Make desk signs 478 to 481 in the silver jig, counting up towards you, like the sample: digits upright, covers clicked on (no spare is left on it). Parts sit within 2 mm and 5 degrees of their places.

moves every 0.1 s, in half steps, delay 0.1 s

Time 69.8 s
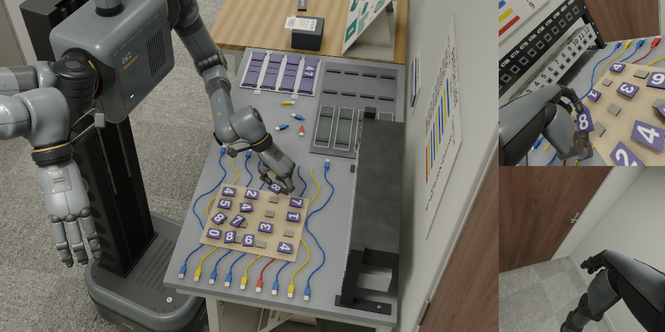C547 R424703402500600500531500405096t517487622i529606623m506607625r482607621e339676465 L516808525500600499413501549018t517478608i526431609m506457567r487459560e464772622

L531494627502486501500
L529498626502486501500m500499498r500499498
L529500626500486500500
L530500625500486500500
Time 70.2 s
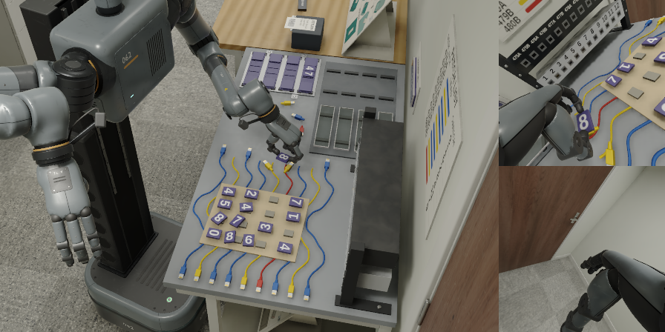C547 R424703402500600500531500405096t517487622i529606623m506607625r482607621e339676465 L523807553500600499408500540018t517478608i526431609m506456565r487458557e455764641

L531500627502486501500e465448574
L531500627503486499500e466442568
L529500626503486499500
L529500626500486500500
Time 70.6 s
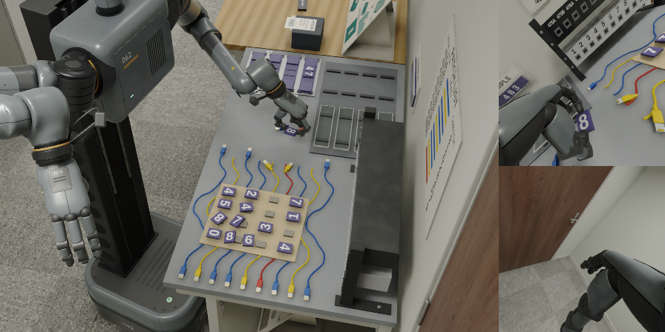C547 R424703402500600500531500405096t517487622i529606623m506607625r482607621e339676465 L529807580500600499405500530019t517478608i526431609m506456564r487458557e447752656

L528500628500486500500
L530500625502486501500
L531500627503486499500
L529500626501486498500
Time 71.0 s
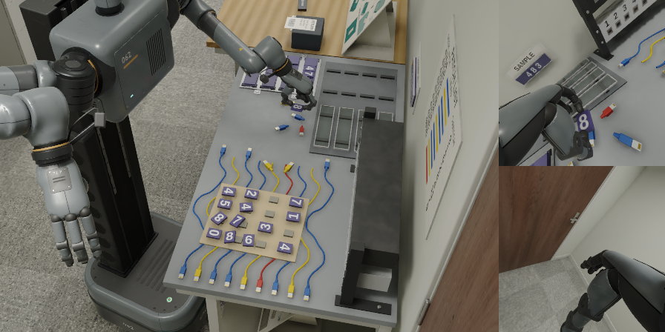C547 R424703402500600500531500405096t517487622i529606623m506607625r482607621e339676465 L536807609500600499402500520019t517478608i526431609m506456564r487458557e440741664

L527500625500486500500e489456524
L527502625502486501500e497458521
L530506620502486501500e502468514
L526514609500486500500e507478508
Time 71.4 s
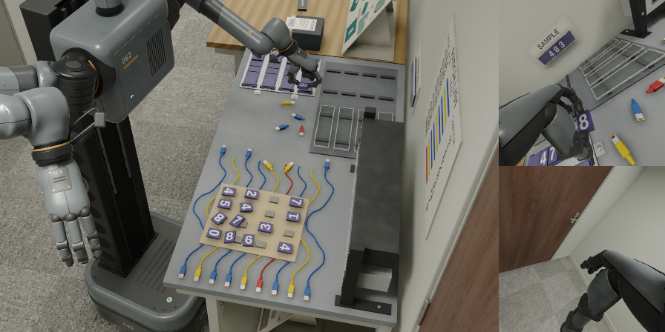C547 R424703402500600500531500405096t517487622i529606623m506607625r482607621e339676465 L542808636499600499400499509019t517478608i526431609m506456564r487458557e438732669

L521522596501488498500e509488504
L517530572503492499500e512504499
L512536550502494501500e513512495
L505534527
